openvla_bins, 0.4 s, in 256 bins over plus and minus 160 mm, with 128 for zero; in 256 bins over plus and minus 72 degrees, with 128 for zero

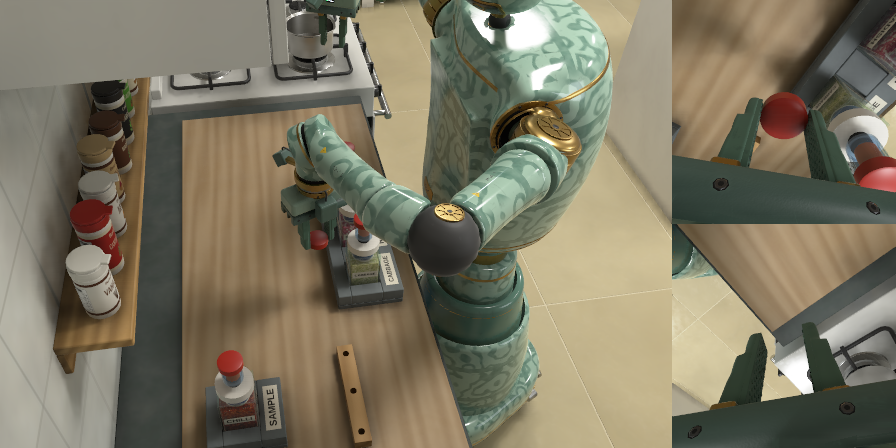R -7 -418 1525, -1 70 71, -97 -19 17, 32. L -33 22 1191, 0 71 71, 86 -36 36, 37. Base. Camera 1037, 0 -70 -71

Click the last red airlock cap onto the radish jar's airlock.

128 128 128 128 128 128 73 160 62 141 128 128 128 46 128 128 128
